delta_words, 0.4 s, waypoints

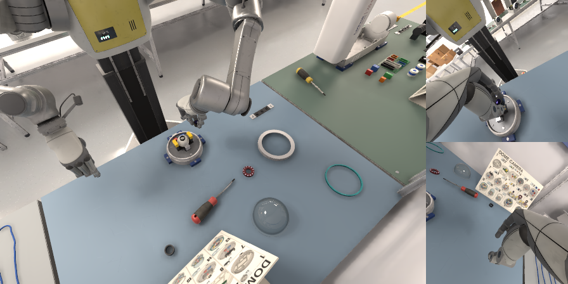R -388 561 322, 0 100 0, 59 0 -81, 22, tips 14 24 134, 16 77 135, 7 47 80, -11 43 71. L -82 557 491, 1 100 1, 69 0 -73, 11, tips 16 -34 134, 25 -62 136, 7 -61 135, -11 -47 60. Base. Camera 705, -3 81 59, 100 4 0

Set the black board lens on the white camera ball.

R right 0 open 1t500500500i500500500m500500500r500500500 L left 32 down 1 near 8 ccw 34 close 11t500486496i498510496m500505497r500501500 B500500500
